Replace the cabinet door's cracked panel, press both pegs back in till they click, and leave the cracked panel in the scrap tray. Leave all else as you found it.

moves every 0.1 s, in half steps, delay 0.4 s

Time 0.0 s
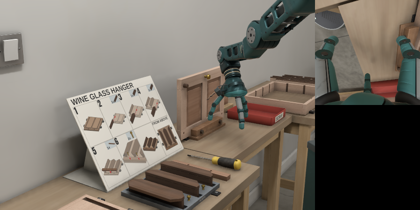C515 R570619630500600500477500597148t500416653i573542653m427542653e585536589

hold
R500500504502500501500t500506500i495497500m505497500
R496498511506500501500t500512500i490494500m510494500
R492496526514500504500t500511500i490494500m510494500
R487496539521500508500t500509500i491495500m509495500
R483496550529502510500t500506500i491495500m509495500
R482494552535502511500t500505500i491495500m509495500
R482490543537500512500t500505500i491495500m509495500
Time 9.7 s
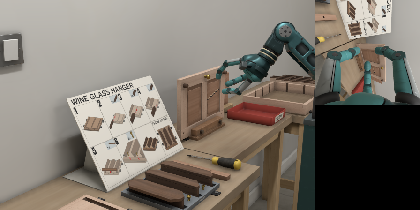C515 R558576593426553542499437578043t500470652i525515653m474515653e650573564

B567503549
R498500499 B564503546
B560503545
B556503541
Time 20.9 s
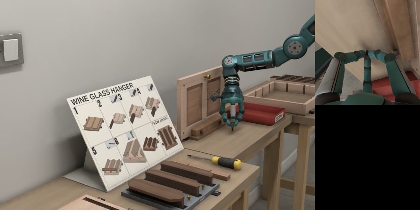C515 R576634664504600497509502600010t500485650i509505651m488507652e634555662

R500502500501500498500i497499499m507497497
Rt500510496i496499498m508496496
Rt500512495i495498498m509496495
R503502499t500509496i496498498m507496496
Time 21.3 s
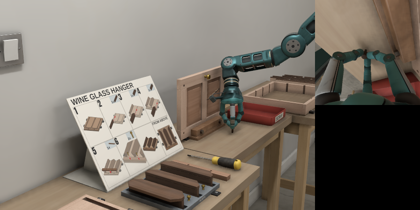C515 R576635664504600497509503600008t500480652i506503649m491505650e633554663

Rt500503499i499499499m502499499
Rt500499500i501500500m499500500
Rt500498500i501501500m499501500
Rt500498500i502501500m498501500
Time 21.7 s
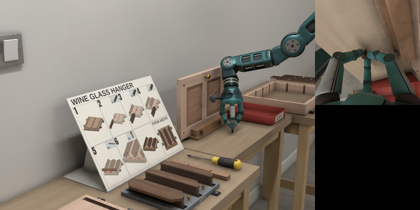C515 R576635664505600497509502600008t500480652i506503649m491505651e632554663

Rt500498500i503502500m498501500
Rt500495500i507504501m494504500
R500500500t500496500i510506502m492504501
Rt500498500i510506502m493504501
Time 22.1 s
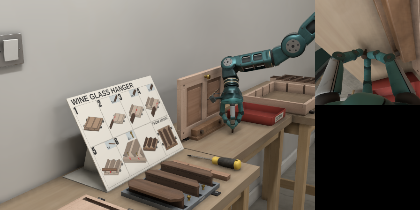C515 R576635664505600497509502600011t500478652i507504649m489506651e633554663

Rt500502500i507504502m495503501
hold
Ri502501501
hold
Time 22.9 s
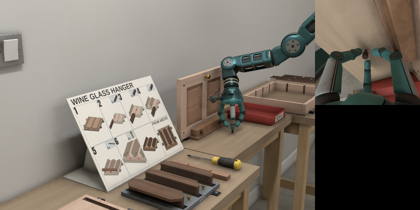C515 R576636664505600497509502600030t500476652i519511652m480512652e633554663

R502460504503500506500
R508464507509500512500
R510470510515500518500
R514470512518500524500
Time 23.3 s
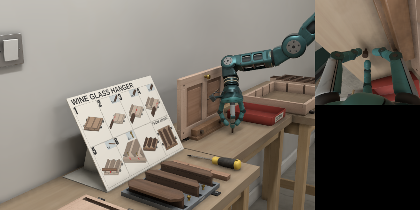C515 R576633664505600498509502600030t500476652i520511652m480512652e634555662

R514468515521500528500
R515466518521500531500
R512464519521500531500
R512466519522500529500
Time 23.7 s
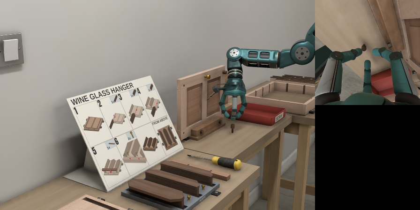C515 R577626666495600504509497600030t500476652i520511652m480512652e643561659

R513466517522500529500
R513468517521500531500
R513468517521500531500
R513468517521500531500
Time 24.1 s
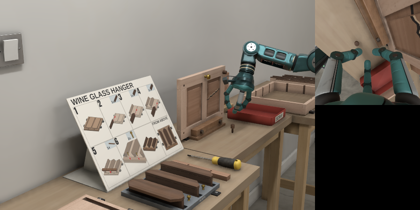C515 R579618670474595519511484598030t500476652i520511652m480512652e658569654

R512468519523500532500
R512468519522500529500
R513468517522500529500
R512468519521500531500
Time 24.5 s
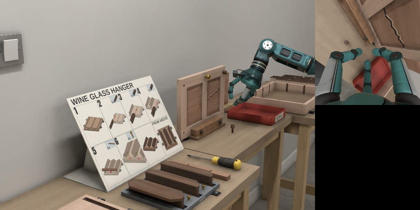C515 R581611674453582533516472595030t500476652i520511652m480512652e672572649

R511470520521500531500
R508470523523500532500
R504470525523500532500
R501472531521500531500
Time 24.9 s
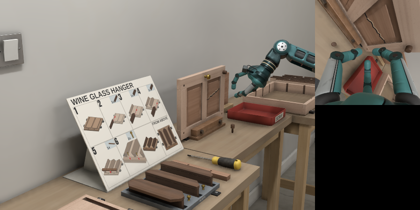C515 R584603678437563544524461589030t500476652i520511652m480512652e684574645

R498474531521500528500
R497476529520500525500
R499480525518500524500t500502500i499500500m501499500
R493484524516500521500t500505498i493496497m507496497
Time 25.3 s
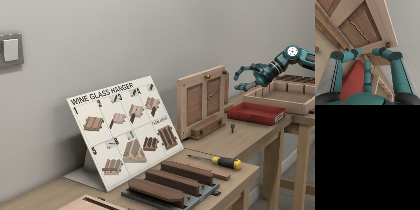C515 R585595684424538553534454582030t500476652i520511652m480512652e694573640

R486488524512500519500t500501500i499500500m501500500
R473494526510500515500t500506498i492495497m508496497
R465500528508500509500t500499501i503502502m497502502
R463500527504500505500
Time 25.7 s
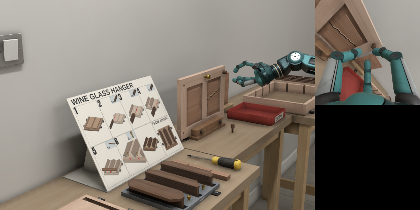C515 R584589690419515556543450575030t500476652i520511652m480512652e696573638

R469500521
R479500513m498501501
R486500508500500500500
R493498505
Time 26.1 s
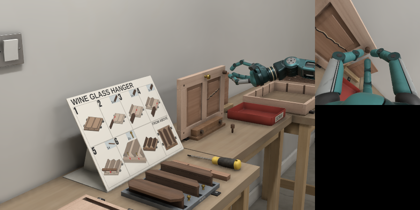C515 R579588696418501557549450571019t500481651i515508651m485509650e691573640

hold
hold
Rt500502501i497498500m503498500
Rt500504501i495497500m505497500
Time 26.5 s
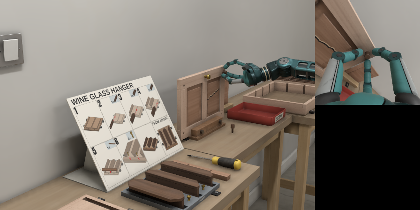C515 R574588699418500557550450571027t500478652i519511653m481511653e686574644

Rt500505500
Rt500506500i495497500m505497500
Rt500506500i495497500m505497500
Rt500505500i495497500m505497500
Rt500501499i495497499m500500499
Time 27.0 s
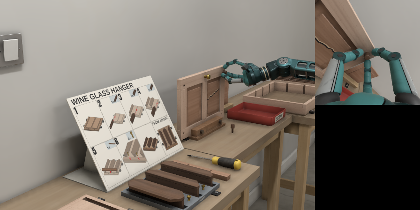C515 R574587699418500557550450571023t500480653i517510653m483510653e686574644

Rt500507497i492496496m508495496
Rt500519490i478488485m523487485
Rt500529482i468482473m534480473
Rt500523486i474485479m528483479
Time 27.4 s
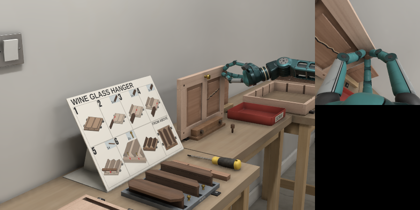C515 R574588699418500557549450571013t500485653i512507653m487508653e686574644

Ri474485480
Rt500522487
hold
hold
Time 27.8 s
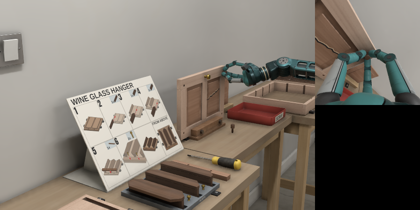C515 R574587699418500557549450571009t500488652i510506652m488507652e685574644

R510500494
R520500486
R530500476t500524485i473484478m530483477
R538500471t500526483i470483474m533481473
R534502473498500496500t500529480i467481470m535479469
R523506481493500492500t500524485i472484478m530482476
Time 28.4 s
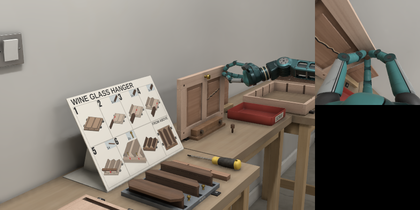C515 R574587699418500557549450571009t500487652i510506652m488507652e686574644

R516516484488500484500t500522487i475486481m528483479
R515524486483500477500i474486481m528483479
R518526485479500472500m528483479
R519526483479500469500
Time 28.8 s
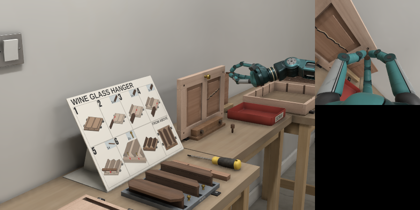C515 R581588694418503557549450572008t500488652i510506652m488507652e692573640

R517528482477500468500
R512530486477500468500
R507532492477500468500
R501534494476500465500
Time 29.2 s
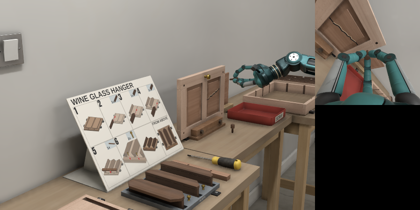C515 R585594690421525555539452578009t500488652i510506652m488507652e695573638

R500534493476500465500
R501534491477500468500
R502534492477500468500
R501532494477500468500
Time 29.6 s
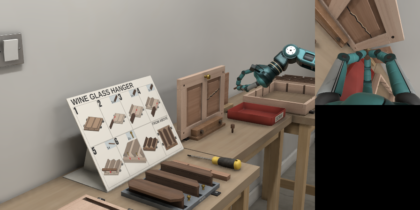C515 R588601687430552549528457586009t500488652i510506652m488507652e691573641

R499532495477500468500
R499534495477500468500
R500536493475500467500
R500536493475500467500
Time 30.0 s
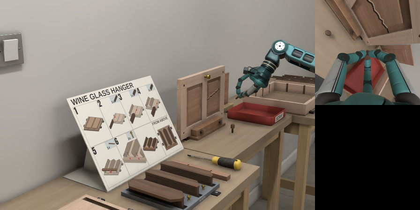C515 R588609685446575538519466592009t500488652i510506652m488507652e681573647

R499536495477500468500
R499538495477500468500
R499540497480500470500
R497542501481500473500t499522487i474486480m528483478
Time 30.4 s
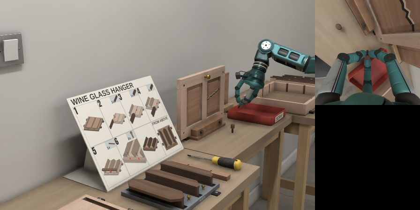C515 R589617684466591524512479597009t500488652i510506652m488507652e669572654

R497538501484500479500t499522487i474486480m528483478
R499530502488500484500t499522487i474487481m528483479
R502520501492500491500t499522487i474487481m528483479
R500512500494500494500t499522487i474487481m528483479
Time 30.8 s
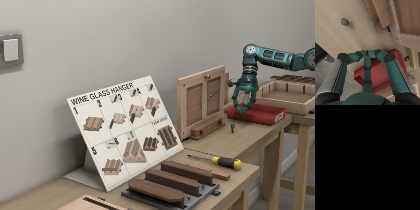C515 R589626682488599509509492599009t500488652i510506652m488507652e656567661

Ri474487481m528483479
R500500500i474487481m528482479
Ri474487481m528482479
Ri474487481m528482479
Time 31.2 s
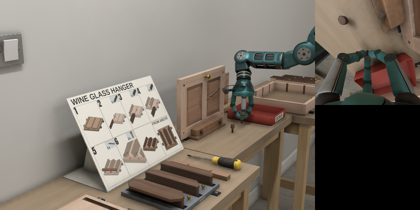C515 R589632682499600500509500600009t500488652i510506652m488507652e648562666

R500502500t499520489i476488484m525484482
R500506500499500497500t499516491i480491487m521486485
R500508500500500496500t499514493i483492490m518488488
R497510501500500496500t499512494i485494491m516489490
R497512501498500496500t499511495i486495493m515490491
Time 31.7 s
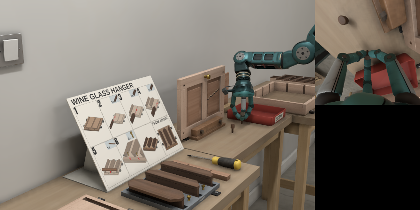C515 R589632682500600500509500600009t500488652i510506652m488507652e647561667

R497510501499500497500t499510495i488495493m514490492
R500506500t499510495i489496494m513491492
Rt499509496i489496495m512491493
Rt499510495i488495494m513490492
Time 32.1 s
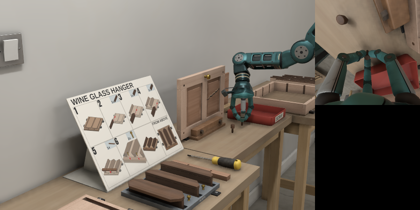C515 R589634682502600500509500600010t500487652i510506652m487507653e645560668

R500504500t499511495i487495493m514490491
Rt499512494i485494492m516489490
Rt499512494i486494492m515489490
Rt499509496i489496495m512492494
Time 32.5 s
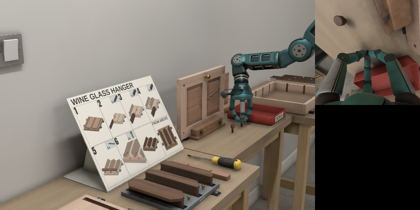C515 R589635682504600500509500600010t500487653i511506652m487507653e643559668

Rt500503499i496498498m504497498
Rt500499500i501500500m499500500
Rt500499500i501501500
Rt500498500i502501500m499501500
Rt500498500i502501500m498501500
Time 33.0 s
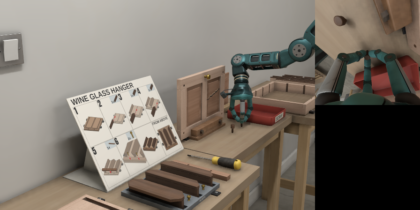C515 R589635682504600500509500600010t500487653i511506652m487507652e643559668

Rt500494500i506503500m495503500
Rt500492500i508505500m493504500
Rm495503500
hold
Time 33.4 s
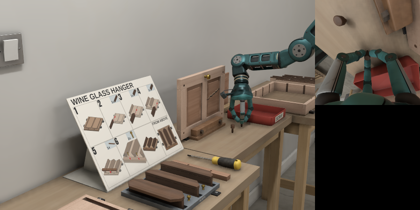C515 R589636682504600500509500600014t500485653i512507653m486508653e643559668

Rt500499499
hold
hold
hold
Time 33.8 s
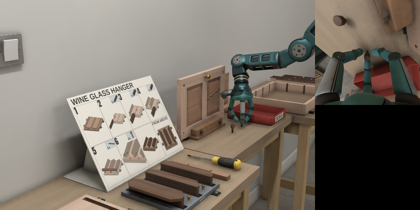C515 R589636682504600500509500600029t500477653i519511652m480512653e643559668

hold
R500488500
R500476500t500497501i502501500m498501500
R499460497499504502500t500492501i506504500m494504500
